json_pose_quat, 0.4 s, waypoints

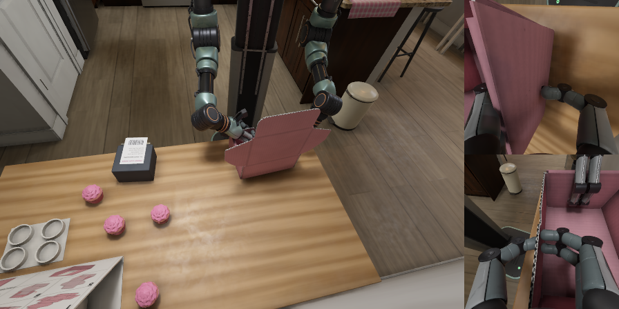R 326 -19 839, -29 73 -61, 93 38 1, 0, tips 0 -10 128, 12 6 129, -12 5 130. L 363 118 797, 15 -41 -90, -26 86 -43, 5, tips 0 8 118, 12 -14 131, -12 -14 131. Base. Camera 913 -143 1506, -59 6 -81, 1 100 6
{"right": {"position": [0.326, -0.019, 0.839], "rotation": [0.362, -0.499, -0.747, -0.249], "gripper": 0.000, "thumb": [0.000, -0.010, 0.128], "index": [0.012, 0.006, 0.129], "middle": [-0.012, 0.005, 0.130]}, "left": {"position": [0.363, 0.118, 0.797], "rotation": [0.043, -0.146, 0.964, -0.218], "gripper": 0.005, "thumb": [0.000, 0.008, 0.118], "index": [0.012, -0.014, 0.131], "middle": [-0.012, -0.014, 0.131]}, "base": [0.000, 0.000, 0.000]}

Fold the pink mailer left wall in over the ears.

{"right": {"position": [0.326, -0.019, 0.834], "rotation": [0.365, -0.497, -0.748, -0.244], "thumb": [0.000, 0.004, 0.118], "index": [0.012, -0.006, 0.123], "middle": [-0.012, -0.006, 0.123]}, "left": {"position": [0.364, 0.116, 0.791], "rotation": [0.032, -0.139, 0.966, -0.216], "gripper": 0.007, "thumb": [0.000, 0.010, 0.119], "index": [0.012, -0.015, 0.131], "middle": [-0.012, -0.016, 0.131]}}
